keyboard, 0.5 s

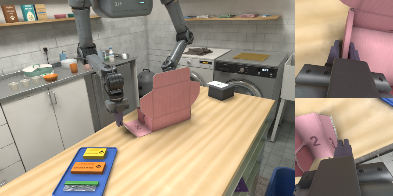R -161 496 855, -1 100 0, -87 -1 -49, 3. L 164 532 1025, 30 83 -47, -88 4 -48, 24. Base. Camera 559, -2 40 92, 100 6 0

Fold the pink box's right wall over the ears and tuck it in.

R> d55 r44 w31 z45
